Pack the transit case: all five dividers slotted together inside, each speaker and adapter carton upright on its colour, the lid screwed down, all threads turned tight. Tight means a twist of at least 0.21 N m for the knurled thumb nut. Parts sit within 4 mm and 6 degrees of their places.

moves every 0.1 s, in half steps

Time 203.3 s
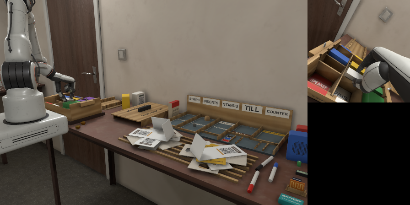C514 R356587626510599511563485576011t521543676i522587678m509564589r486561579l469560572e354451523

R502494498t500498500i500501500
R502486498i500502500
R502476498
R500470498i499503500m500500503r500499502l500499502
R500468498t500501500m500498510r500497509l501497508
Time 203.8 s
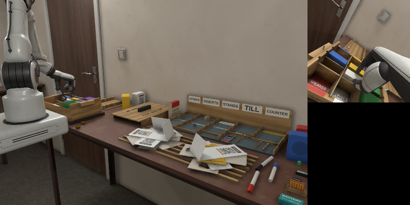C514 R357582626510599511563485576014t521542676i522590679m509564589r486561580l469559572e354450520

R500480498m500499507r500498506l501498505
Rm499499510r500496506l502497505
Rm499499508r500497505l501498504
Rm499500507l501498504
R504496498t501497500i500502499r500500503
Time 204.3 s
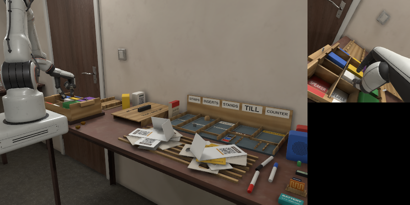C514 R356580626510599511563485576013t521542676i521592679m509561604r486556591l470555582e355449519

R514486502500502500500t501492500i500507499r500501502l500500502
R528478506500506502500t501487501i500513500m500500501r500501502l500501502
R556482516498514502500t500484500i500516500r500501502
R582492526498520504500
R596500532498524504500
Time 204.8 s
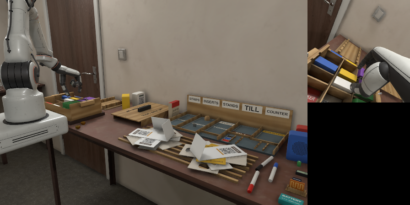C514 R368577629509599509570488570039t521525676i522608678m509562605r486557594l470555584e358449520

R602498532498526504500t500498500
R600498530500524504500
R602496530500524502500
R604498532498526502500
R602498532498526502500
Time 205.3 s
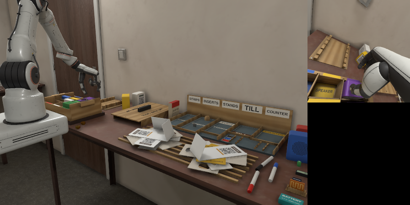C514 R395577638506600505585493552042t522523676i522610678m509562605r486557594l470555584e366454530

R600498532500526502500
R602496532500526502500
R602496530500526502500
R600498530500524502500
R598498530500524502500
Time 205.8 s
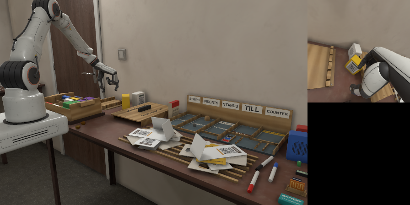C514 R423577648502600502595498530042t522523676i522610678m509562605r486557594l470555584e376463542

R598498530498526502500
R596500530498524502500
R582508526500520500500
R552520514502512500500
R524528504502506498500
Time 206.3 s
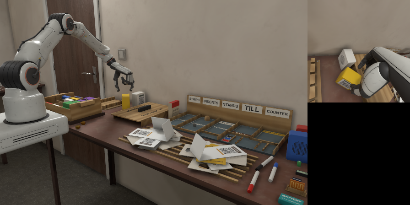C514 R446580655499600500599501511042t522523676i522610678m509562605r486557594l470555584e386478553

R506518500
hold
R498498498
R500498498500500500500
R500498498
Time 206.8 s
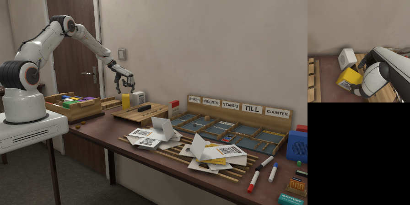C514 R446583656500600500600500510042t522523676i522610678m509562605r486557594l470555584e387480554

hold
hold
hold
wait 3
R498508494
R498520492
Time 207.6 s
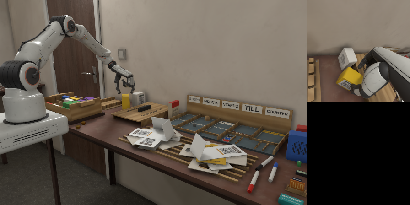C514 R446584655500600500600500510042t522523676i522610678m509562605r486557594l470555584e386480554

R498524494
R500520496
R500510498
hold
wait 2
R500500496t500504500i500498500
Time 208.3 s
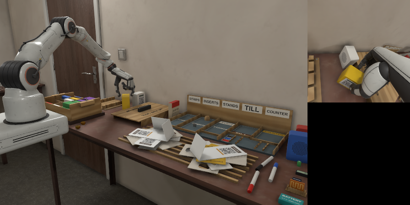C514 R446588655500600500600500510042t522523676i522610678m509562605r486557594l470555584e387481555

R502502496t500506500i500496500
Rt500506500
Rt500505500i500496500
R500498498500498498500t500504500i500496500
Rt500504500
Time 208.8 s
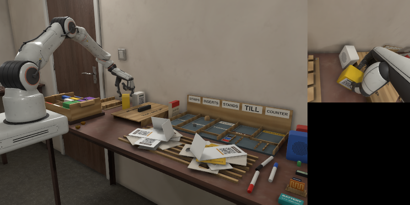C514 R446589655501600500599500511032t521530677i522604678m509562605r486557594l470555584e387481555

R500498496500500500500t500499500i499496500
hold
Rt500501500i499500500
Rt500507499i500496499m500500499r500500498l500500499
Rt500513498i501490498m500500495r500500496l501500496
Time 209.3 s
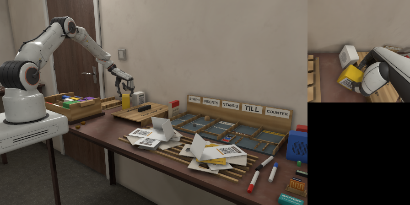C514 R446589655501600500599500511029t521532676i521602678m509562604r486557593l470555584e387481555

R500496498t501514498i502487498r500500496l501501496
R500494498m500500495r500500496l501501496
Rt501513498i501487498m500500496r500500496l501501496
Rm500500496r500500496
Rt501513497m500500496r500501496l500501497
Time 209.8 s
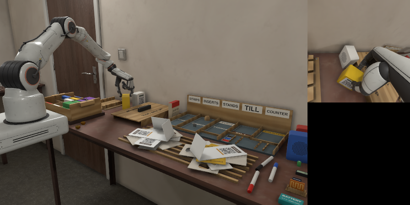C514 R446588655501600500599500511027t521533677i521601678m509562596r486557586l470557577e387481555

Rm500500496r500501496l500501497
R500492498m500500496r499501496l500501497
R500476498m500500496r499501497l500501497
R500456496
R494430496500498500500m500502498r500502498l500501499
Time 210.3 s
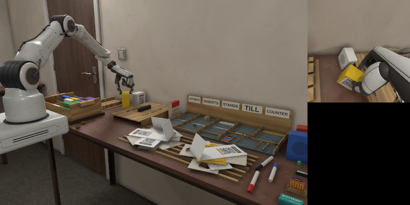C514 R446582655501600500599499511027t521533676i521601678m509562591r486558581l469558573e386479554

R486412494500496500500
R472404494500492500500
R456408490498486500500m500500499r499502499
R438426486498482500500
R422442486500478502500
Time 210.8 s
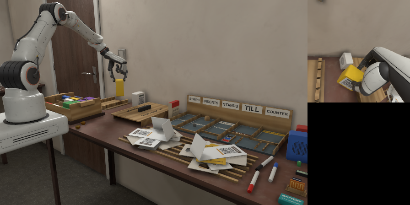C514 R434560653501600500597499523028t521533676i521601678m509564589r485561580l469559573e380467545

R410460484500474502500
R406474482500470502500
R402486482500470502500
R398494482500470502500
R400496482500470502500
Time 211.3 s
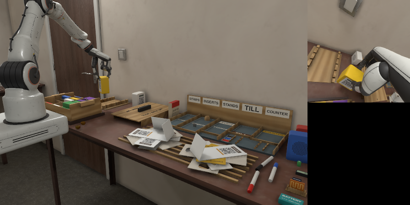C514 R407555649501600500587499549028t521533676i521601678m509564589r485561580l469559573e371455532

R398498482500470502500
R402496484500470502500
R400498484498470502500
R408496484500472502500
R414496484500476502500
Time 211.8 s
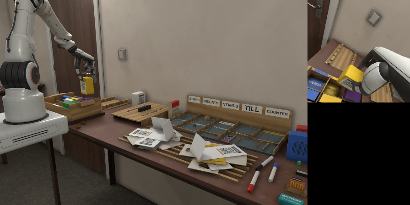C514 R380555645501600500571499571028t521533676i521601678m509564589r485561580l469559573e364450523

R436496486500482502500
R456498490500486504500
R480498494500492504500
R496496498
hold
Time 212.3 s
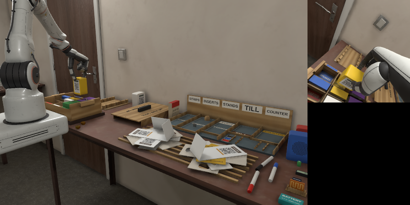C514 R372555644500600500564500577028t521533676i521601678m509564589r485561580l469559573e362449520

hold
hold
hold
hold
R502496498
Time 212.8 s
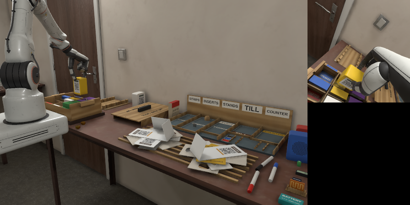C514 R372555644500600500564500577028t521533676i521601678m509564589r485561580l469559573e363449520

hold
hold
hold
R500512496500498498500
R498530494502496498500
R500550496500498500500
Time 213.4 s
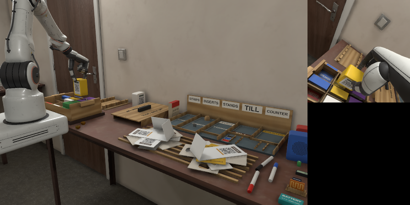C514 R372559644501600500563499578028t521533676i521601678m509564589r485561580l469559573e362449521

R502562500498500502500
R506570502496500504500
R506566502498500504500
R504558502
R502552500498500502500
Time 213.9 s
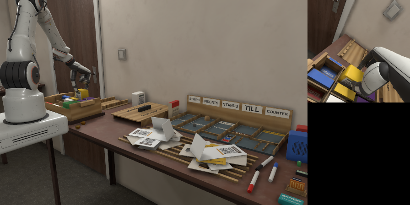C514 R373577644498600498563503578028t521533676i521601678m509564589r485561580l469559573e363454531

R500538498
R500528498
R500520498
R500518496
R500510496
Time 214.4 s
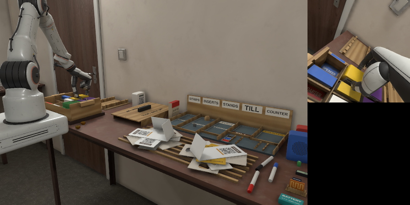C514 R373586644497600496563504578028t521533676i521601678m509564589r485561580l469559573e363457535

R500500498502500500500
hold
hold
R500500496t501510498i501490498
Rt500503500i500497500
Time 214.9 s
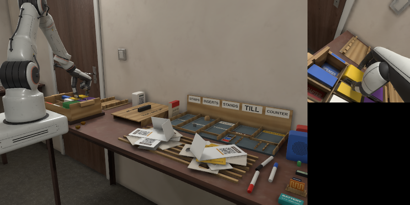C514 R373587644497600497563504578028t521533676i521601678m509564589r485561580l469559573e363457535

Rt500499500i500501500
R502498498t500499500
R502488498t500499500i500502500
R502476498t500499500i500502500
R500464498
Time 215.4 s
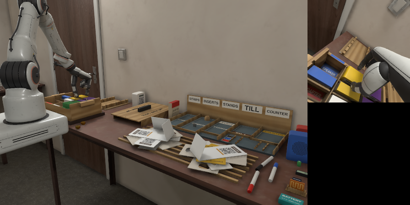C514 R373584645497600497563504578032t521530677i521604678m509564589r485561580l469559573e363457534

R500466496i501500500
R500476498t500499500m500499507r500500504l501498505
Rm500497510r500499506l500498504
Rm500498511r501497510l501496505
Rm500500508l500499506
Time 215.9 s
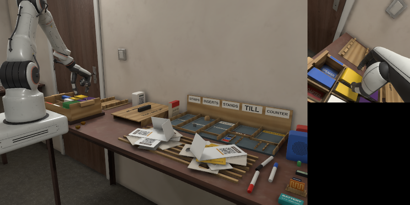C514 R373580645497600497563504578031t521530677i522604678m509561600r486558588l469555578e363455532

R502498498500498500500t500497500i499503500m500501506r500500503l501499505
R514498506500494498500t500493500i499506500r499500503l500501504
R530498514500488496500l501500503
R550498524498478492500i500503500m500500501
R562498532498472490500r500499502
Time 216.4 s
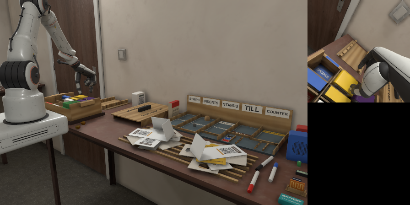C514 R381580649503600495553503585041t521523677i521610678m509562605r485558593l470556584e365456534

R568498536498468490500
R572498536500468488500
R572496538500468488500
R572496538500466488500
R572496538500468488500
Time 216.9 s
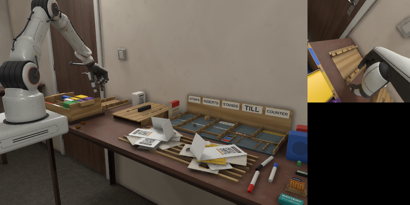C514 R401580660515599495524501597042t521523677i521610678m509562605r486557594l470556584e374462541

R570496534500470490500
R568496532500470490500
R564496530500470490500
R562498528502470490500
R564498524502470490500
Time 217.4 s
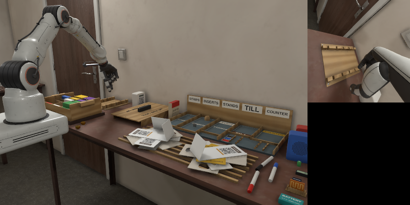C514 R419580670525597500495502600042t521523677i521610678m509562605r486557594l470556584e383469547

R564498518504470490500
R562498510506468490500
R560498502506468490500
R558498498508468490500
R558500496508468490500
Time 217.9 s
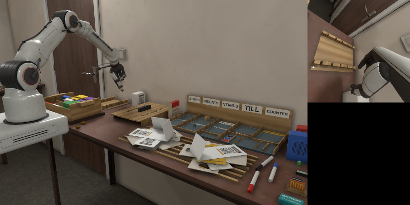C514 R436580673532594512466499594042t521523677i521610678m509562605r486557594l470556584e393475548

R560498494508466490500
R562498492508466490500
R562498492508466490500
R560500492506466490500
R562500492506466490500
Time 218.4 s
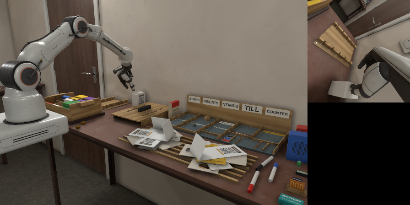C514 R453580673535589529437499578042t521523677i521610678m509562605r486557594l470556584e404482548

R562500492506466492500
R558500494506468492500
R552504494506474492500
R536514494504482494500
R520520496502490498500
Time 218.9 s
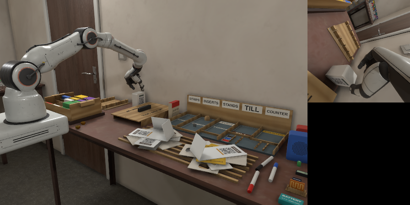C514 R466582672532585542420500560042t521523677i521610678m509562605r486557594l470556584e415494549

R506514498
hold
hold
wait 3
R498496498
hold
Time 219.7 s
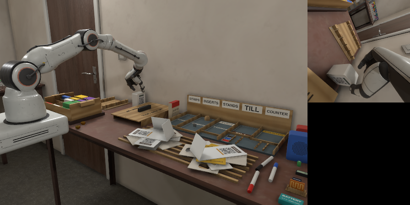C514 R466583672531585542420500560042t521523677i521610678m509562605r486557594l470556584e415497550

hold
R500500498
R500508498502500498500
R502518498
R502520498
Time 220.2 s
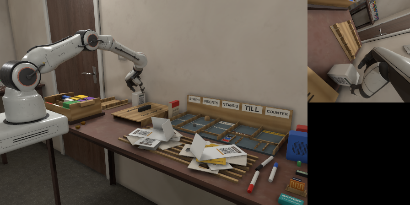C514 R467586673532585542420500560042t521523677i521610678m509562605r486557594l470556584e415497550

R502518498500498500500
R500510498
hold
hold
hold
R500498498t500504500i500497500
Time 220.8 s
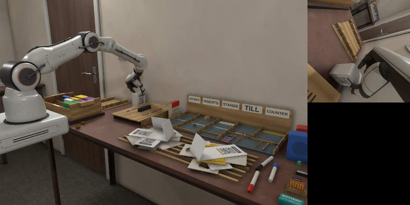C514 R467588673532585543420500559042t521523677i521610678m509562605r486557594l470556584e416499550

R500500498t500506500i500495500
R500500496t500506500i500495500
Rt500505500i500495500
Rt500505500i500495500
Rt500504500i500495500
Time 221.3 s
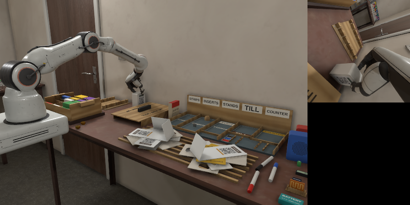C514 R467589673532585543420500559030t521531677i521602678m509562605r486557594l470556584e416499550

Rt500499500i500495500
Rt500503499i500497499r500500499
Rt501509498i501492498m500500497r500501497l500500497
Rt501514497i501488497m500499495r500500496l501500496
R500494498t501514498i501487498m500500495r500500496l501501496
R500476498m500500495r500500496l501501496
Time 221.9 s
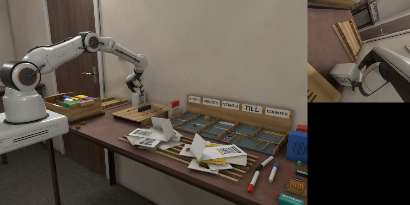C514 R467588673532585543420500559027t521533676i521601678m509561600r486557589l470556580e416499550

R498454498502502500500m500500495r500501496l501501497
R494426494502504500500m500500496r500501496l501501497
R484408490500506500500m500500496r500501496l500501497
R470402484498510500500m500500496r500501496l500501497
R454406478498516500500m500500496r500501496l500501497
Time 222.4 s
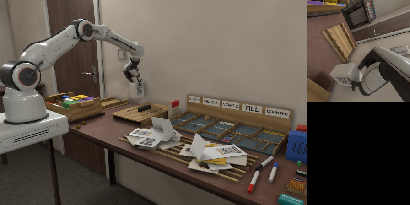C514 R462567670535584541424500565027t521533677i521601678m509561593r486558583l470558575e411485546

R438422472500522500500
R424440466500528502500m500502498r499501497l500501498
R414462460498532502500
R410476460498534500500m500502498r499502498
R416490462500532500500
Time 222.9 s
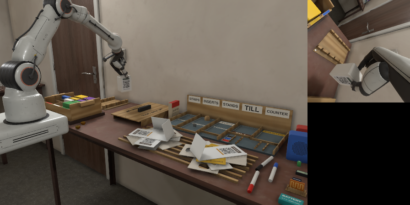C514 R441556661544585530445499584028t522533677i521601678m509564589r485560579l469559572e392460532

R426494466500528500500
R438498470498524500500
R450498478498518500500
R464498484498512500500
R472498486498510500500
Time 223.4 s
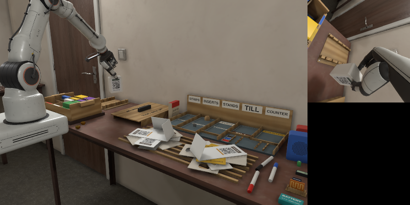C514 R427556654549585520462500592028t522533677i521601678m509564589r485560579l469559572e381453525

R472496484500512500500
R470496484500512500500
R470496484500510500500
R472498486500510500500
R472498486500512500500
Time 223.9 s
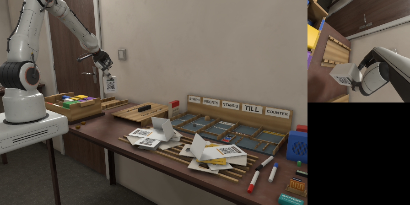C514 R420556651551585516471500596028t522533677i521601678m509564589r485560579l469559572e376450522

R472496486500512502500t499513497i502487497
R472494484500512500500
R472498484498512500500
R472498486500512500500
R468496484500512500500
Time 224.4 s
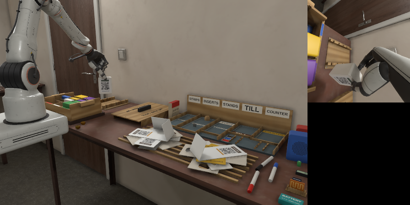C514 R412556647552585510482500598029t521532676i522600678m509564589r485560579l469559572e372449520

R450496474500520500500
R432496468500526500500
R420496464500532500500
R414498462498534500500
R410498458498536500500
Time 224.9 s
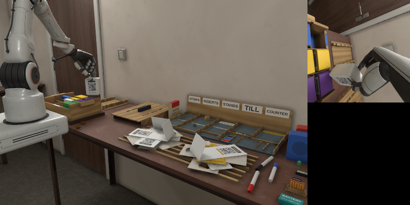C514 R392555638553585496509499600029t520532676i522600678m509564589r485560579l469559572e365447517

R408498458498536500500
R408500458498538500500
R408500458496538500500
R408500456496536500500t501513498
R410500456496536500500
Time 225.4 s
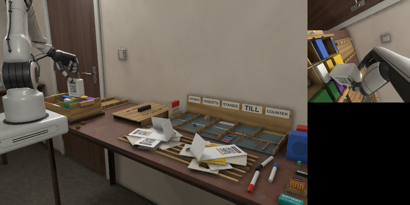C514 R367555626548585479542498591029t520532676i522600678m509564589r485560579l469559572e355449519

R414500458496536502500
R418500462496534502500
R434500468496528500500
R450500474496520500500
R474500484496512502500
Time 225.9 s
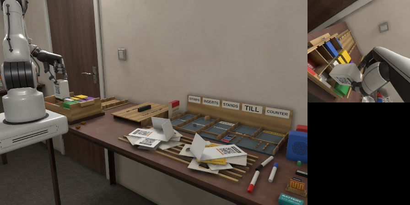C514 R349555617542585468563498577029t521532677i522600678m509564589r485560579l469559572e346453525

R492500492
hold
hold
hold
Rt502514497
